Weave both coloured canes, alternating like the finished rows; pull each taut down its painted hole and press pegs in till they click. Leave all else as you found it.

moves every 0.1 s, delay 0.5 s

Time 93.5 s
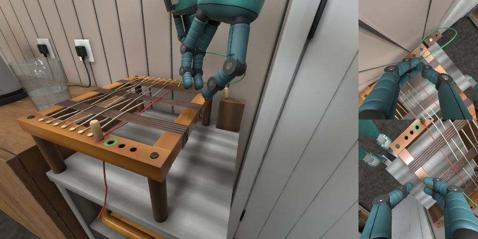C530 R504520313483599501434488574022t500480646i512518647m488519647e580486277 L511509362530593521543506410000t500505647i512495648m488495647e432456307 E512530

R496502503501494499500 L501500500
R499501502
R499500500501499500500
hold
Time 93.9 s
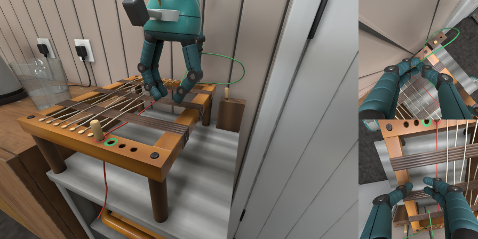C530 R495524319495600502410495543022t500480646i512518647m488519647e562480282 L511510363531593522543507410000t500505647i512495648m488495647e432456307 E512530

R500500500500500500500
hold
hold
Rt500502500i500499500m500499500 L499503498
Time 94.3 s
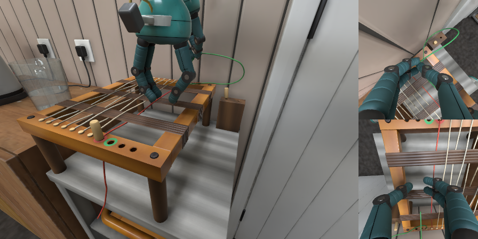C530 R493525320496600502407496537022t500480646i512518647m488519647e560479282 L511510363531593522543507410000t500505647i512495648m488495647e432456307 E512530

Rt500504498i500497499m500497499 L498506496499499500500
Rt500502500i500499500m500499500 L496511493498499499500e493501499
Rt500503499i500498499m500497499 L494514490498499498500
L492516487498499498500
